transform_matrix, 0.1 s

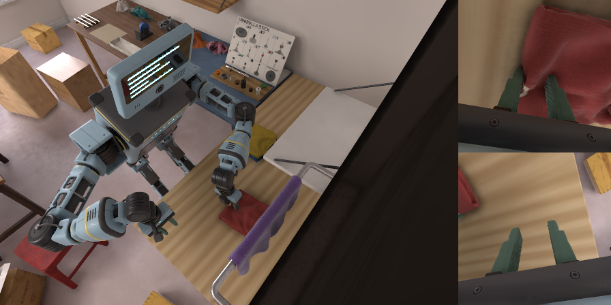R 466 -291 943, 17 17 -97, -17 -97 -20, 36. L 555 -32 798, 19 1 -98, 98 1 19, 30. Base. Camera 862 -385 1854, -38 44 -81, 79 61 -4
right matrix: 0.971 -0.171 0.167 0.466 -0.199 -0.965 0.169 -0.291 0.133 -0.197 -0.971 0.943; gripper: 0.036
left matrix: -0.015 0.981 0.191 0.555 1.000 0.014 0.007 -0.032 0.004 0.191 -0.982 0.798; gripper: 0.030
base: 0.000 0.000 0.000

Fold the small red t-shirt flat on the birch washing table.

right matrix: 0.971 -0.171 0.167 0.466 -0.199 -0.965 0.169 -0.291 0.132 -0.198 -0.971 0.943
left matrix: -0.015 0.981 0.193 0.559 1.000 0.013 0.007 -0.032 0.004 0.193 -0.981 0.796; gripper: 0.020
